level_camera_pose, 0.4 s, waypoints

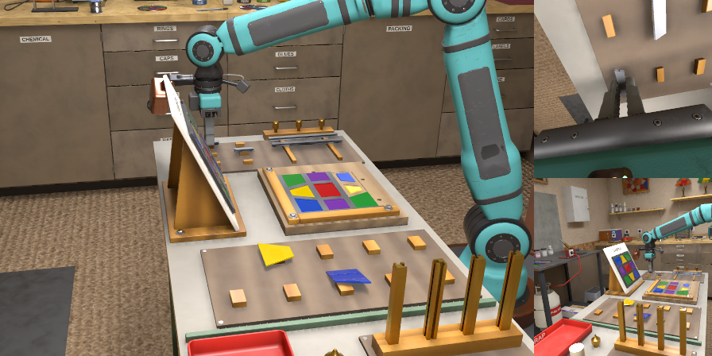R -132 559 1469, 0 100 0, 20 0 -98, 11. Camera 571, 1 41 91, 100 -1 0
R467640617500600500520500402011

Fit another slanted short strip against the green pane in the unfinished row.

R467638617500600500520500402008
